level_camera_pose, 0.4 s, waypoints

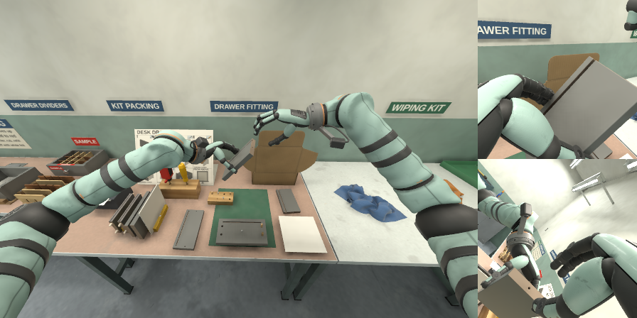R 69 205 381, -61 78 15, -78 -62 8, 40, tips 13 13 104, 18 66 105, 3 65 105. L -10 299 399, 78 62 -9, -15 5 -99, 74, tips 14 3 105, 17 -83 105, 3 -84 105. Base. Camera 631, 0 59 81, 100 0 0
R517551345439578515422438508040t500500500i500500500m500500500 L498575350578562491485505401074t500500500i500500500m500500500 B500500500

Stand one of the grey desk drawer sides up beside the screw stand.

R508563348440579512422438510040i499500500m500501500 L497575350577563491485505401060t502450492i500542496m500512500 B500499500
